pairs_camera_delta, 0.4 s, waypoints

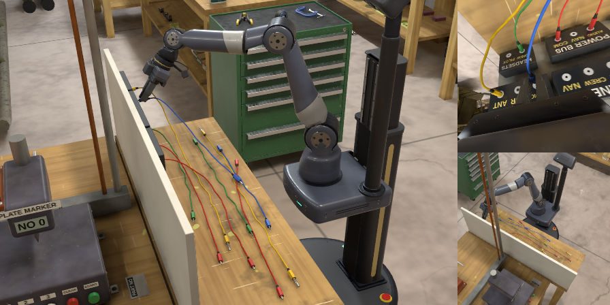R -285 -187 1910, -51 81 28, 33 49 -81, 11. Base. Camera 1051, -3 -85 -53

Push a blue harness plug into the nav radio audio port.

position x=-17 y=+2 z=-5 rotation rx=+0.0 ry=+0.0 rz=+0.1 grip=-11 | base forward=+0 left=+0 turn_left=+0.0
